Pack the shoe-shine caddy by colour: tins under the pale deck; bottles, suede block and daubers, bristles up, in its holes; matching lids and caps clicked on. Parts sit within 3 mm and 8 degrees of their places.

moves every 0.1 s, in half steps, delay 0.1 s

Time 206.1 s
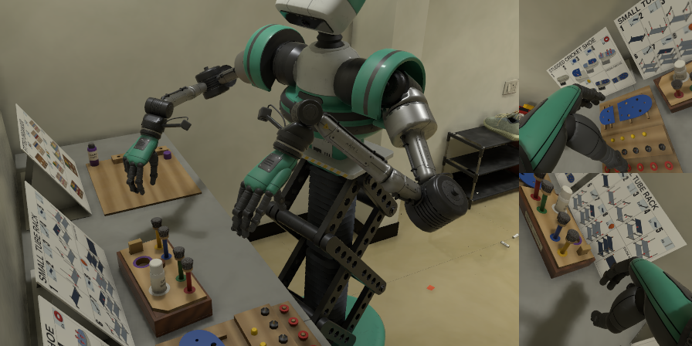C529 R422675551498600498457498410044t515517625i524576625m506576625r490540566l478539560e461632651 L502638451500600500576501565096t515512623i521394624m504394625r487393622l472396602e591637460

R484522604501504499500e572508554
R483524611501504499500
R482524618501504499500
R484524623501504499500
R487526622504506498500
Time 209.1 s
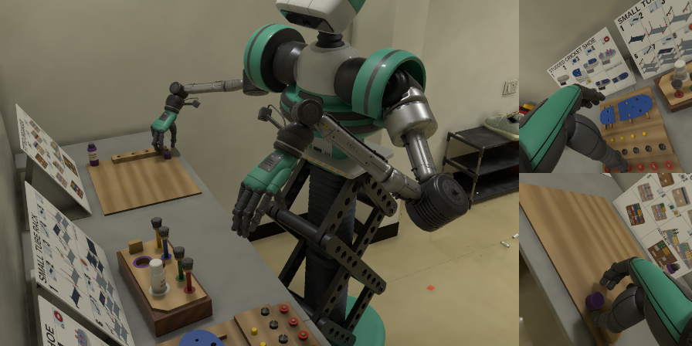C529 R413705676500600500443500418044t515517625i524576625m506576625r490540566l478539560e498637669 L502638451500600499576501565096t515512623i521394624m504394625r487393622l472396602e591637460

R500522500
R500510500
R500502500
hold
Rt500503500i500498500m500498500
Rt500505500i500495500m500496500
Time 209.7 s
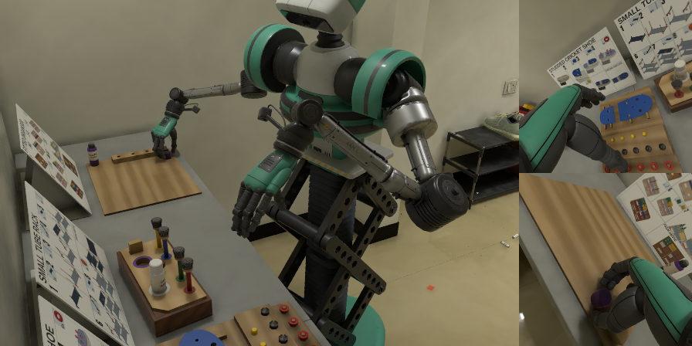C529 R412710676500600500443501418044t515517625i524576625m506576625r490540566l478539560e496638667 L502638451500600499576501565096t515512623i521394624m504394625r487393622l472396602e591637460

Rt500505500m500496500
Rt500505500i500495500m500496500
Rt500504500i500495500m500496500
Rt500504500i500495500m500496500
Rt500505500i500495500m500496500
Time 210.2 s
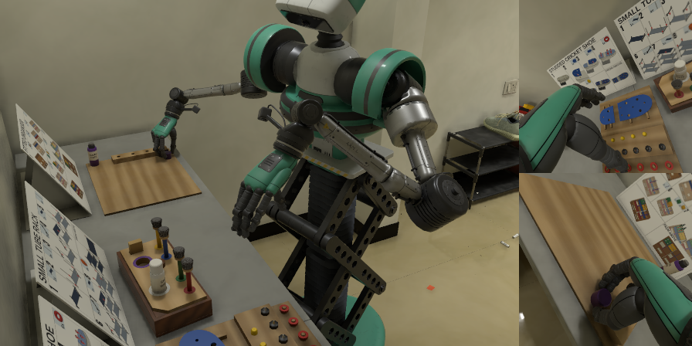C529 R412710676500600500443501418030t515524625i524568625m506570625r490540566l478539560e496638667 L502638451500600499576501565096t515512623i521394624m504394625r487393622l472396602e591637460

Rt500505500i500495500m500496500
Rt500505500i500495500m500496500
Rt500500499i500501500m500499501
Rt501512497i499495499m500496499r500500499l500500499
Rt502522493i498490497m500492497r500500497l501500497
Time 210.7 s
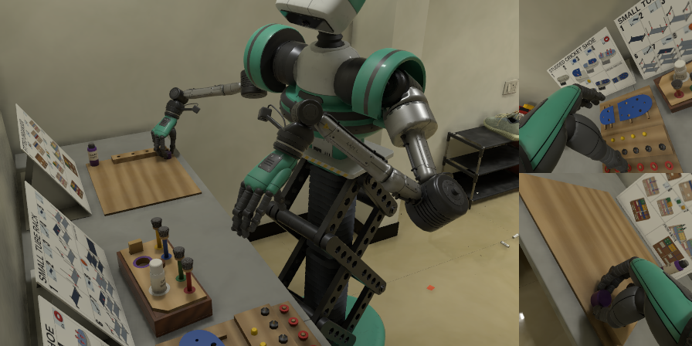C529 R412710676500600500443501418025t515526625i524566626m506567626r490540566l478539560e496638667 L502638451500600499576501565096t515512623i521394624m504394625r487393622l472396602e591637460

R500498500t503530489i498485495m500487494
R500488497500502500500t503528490r500500497
R497476492500506500500i498485495m500486494r500500497l501500498
R490470481499514501500t502527490l501500498
R486472471499522501500r500500497l500500498
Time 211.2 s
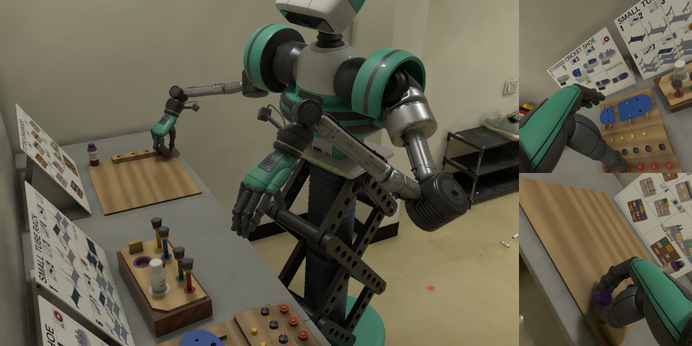C529 R412707675500600500441501419021t516529624i525564625m506566625r490540562l479539556e497638668 L502638451500600499576501565096t515512623i521394624m504394625r487393622l472396602e591637460

R479476460500532500500r500500497l500500498
R474478455500538500500
R472480453500542500500r500501497l500501498e523494507
R471480455499542501500
R469480456499542501500
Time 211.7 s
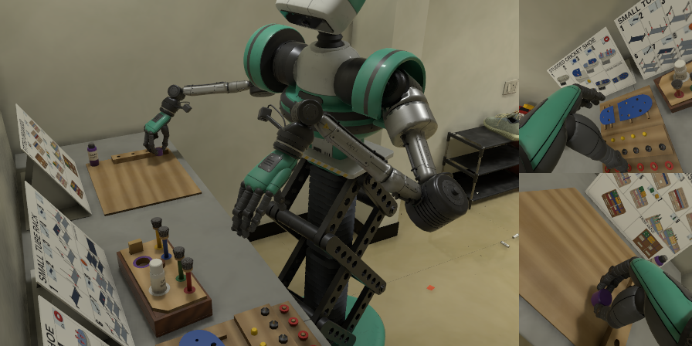C529 R406701664500600501420501440021t515529624i525563625m507566625r490541558l479540553e503638669 L502638451500600499576501565096t515512623i521394624m504394625r487393622l472396602e591637460

R468480458499542501500t503528489m499486494r500501499l500501498
R467480459500542500500
R465478461500542500500
R461478462500542500500t503527490r499501499
R459478465499542501500
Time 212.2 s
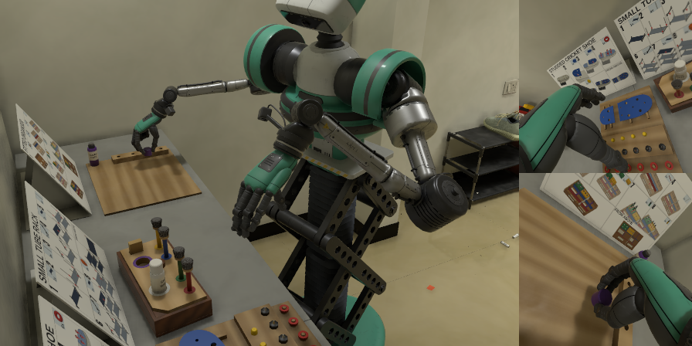C529 R398696654500600500404501473021t515529624i525564625m506566625r490542556l478541551e503636670 L502638451500600499576501565096t515512623i521394624m504394625r487393622l472396602e591637460

R455478470500542500500
R450476471500540500500
R444474476500540500500
R437472481500540500500
R422468491500540500500
